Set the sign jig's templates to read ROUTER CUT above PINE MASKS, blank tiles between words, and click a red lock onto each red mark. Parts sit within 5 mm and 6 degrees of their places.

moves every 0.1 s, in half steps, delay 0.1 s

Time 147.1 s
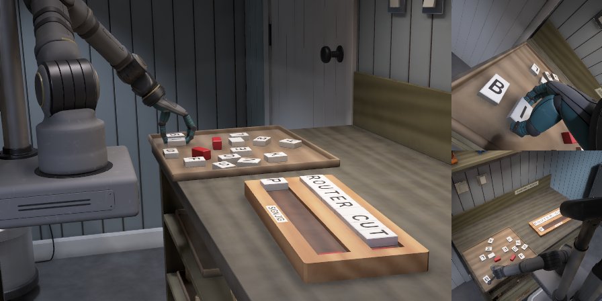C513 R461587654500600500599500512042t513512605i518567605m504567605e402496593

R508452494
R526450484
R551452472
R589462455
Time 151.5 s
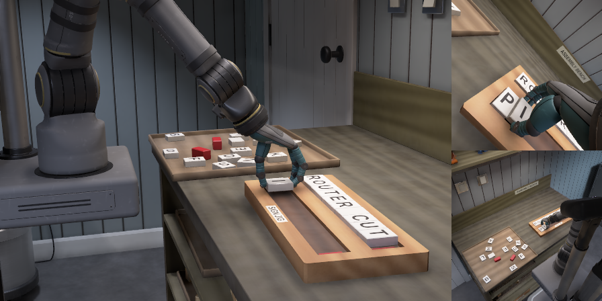C513 R519583528500600499598500519042t513512605i518566605m504566606e439480525

R500506500t500504500i500498500m500498500
R500504500t500499500i500501500m500501500
R500502500t500499500i500501500m500502500
Rt500499500i500502500m500502500
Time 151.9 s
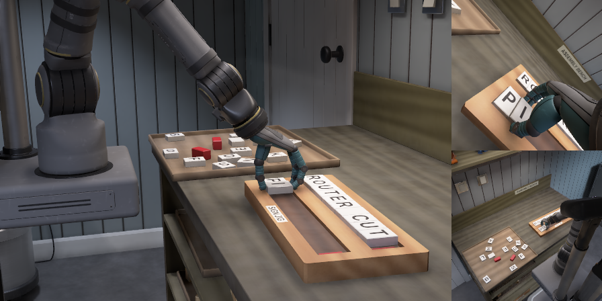C513 R519584528500600499598500519045t513510605i518568605m503568606e439481524

Rt500498500i500502500m500503500
Rt500495500i500505500m500506500
Rt500496500m500506500
Rm500505500
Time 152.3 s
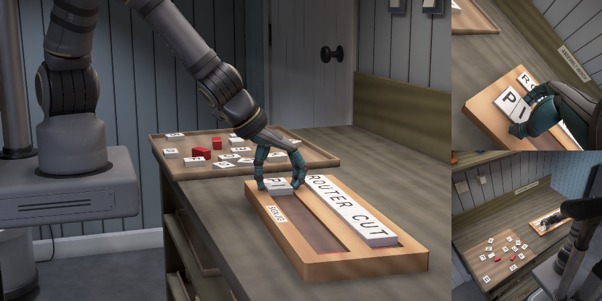C513 R519584528500600499598500519053t513506605i518572605m503572605e439481524

Rm500504500
hold
hold
Rm500500499
Rt499500500
Rm500498500
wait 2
R500492500
